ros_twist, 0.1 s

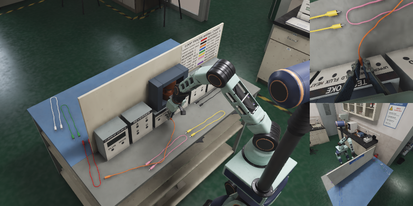R 576 56 897, 27 1 -96, -1 100 0, 11. Base. Camera -190 854 2096, 53 -47 -70, -66 -75 0

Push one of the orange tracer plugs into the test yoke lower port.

twist: {linear: {x: 0.047, y: -0.006, z: 0.006}, angular: {x: 0.00, y: 0.00, z: 0.00}}
gripper: {position: 0.000}
cmd_vel: {linear: {x: 0.000, y: 0.000}, angular: {z: 0.00}}
